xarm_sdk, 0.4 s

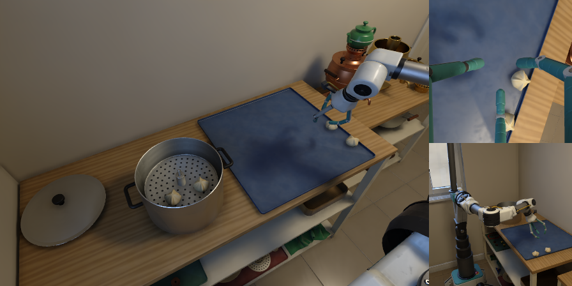R 536 -479 114, 44 -19 -88, -16 -98 13, 55, tips 0 -34 199, 29 17 199, -29 17 199. Base. Camera 72 262 799, 61 -33 -72, -51 -86 -4
arm.set_servo_cartesian([535.9, -479.0, 114.3, 171.4, -27.5, -5.5])
arm.set_gripper_position(266)
arm.move_thumb(0.0, -34.3, 199.0)
arm.move_index(29.0, 16.8, 199.3)
arm.move_middle(-29.1, 16.9, 199.5)
base.move(0.0, 0.0, 0.0)

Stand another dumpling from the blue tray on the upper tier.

arm.set_servo_cartesian([537.2, -565.7, 87.0, 164.2, -23.2, -0.9])
arm.move_thumb(0.0, -34.4, 199.0)
arm.move_index(28.9, 16.7, 199.3)
base.move(0.0, -0.1, 0.0)
